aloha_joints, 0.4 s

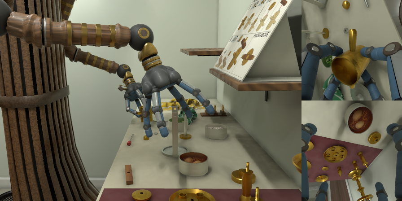R joints -79 -39 59 109 15 -68 46, 559 -400 976, 40 -13 -91, 86 -28 42, 195, tips 0 -110 179, 109 0 179, 0 109 179, -109 0 179. L joints 6 -32 10 100 54 -54 -21, 371 194 863, 50 -49 -72, -85 -42 -31, 61, tips 0 41 177, 41 0 177, -2 -40 177, -43 -1 178. Torso joints 677. Camera 588 -1237 1209, -13 97 -19, 99 13 -2
[0.106, -0.565, 0.166, 1.753, 0.940, -0.950, -0.364, 0.31, 0.000, 0.041, 0.177, 0.041, 0.000, 0.177, -0.002, -0.040, 0.177, -0.043, -0.001, 0.178, -1.371, -0.686, 1.025, 1.895, 0.259, -1.190, 0.809, 1.00, 0.000, -0.110, 0.179, 0.109, 0.000, 0.179, 0.000, 0.109, 0.179, -0.109, 0.000, 0.179, 0.677]

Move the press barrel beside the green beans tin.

[0.104, -0.570, 0.167, 1.744, 0.950, -0.942, -0.383, 0.23, -0.001, 0.019, 0.167, 0.016, -0.008, 0.167, 0.011, -0.009, 0.161, -0.013, 0.007, 0.165, -1.370, -0.687, 1.024, 1.895, 0.258, -1.189, 0.809, 1.00, 0.000, -0.110, 0.179, 0.109, 0.000, 0.179, 0.000, 0.109, 0.179, -0.109, 0.000, 0.179, 0.677]
